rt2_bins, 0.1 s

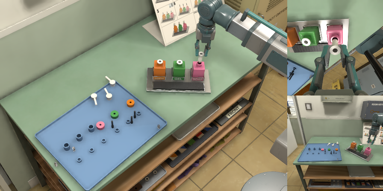R 605 73 161, 0 0 -100, -72 -70 0, 23. Base. Camera -8 992 1184, 46 -44 -77, -68 -73 1

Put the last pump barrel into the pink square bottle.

0 128 128 127 128 128 128 204 128 128 128
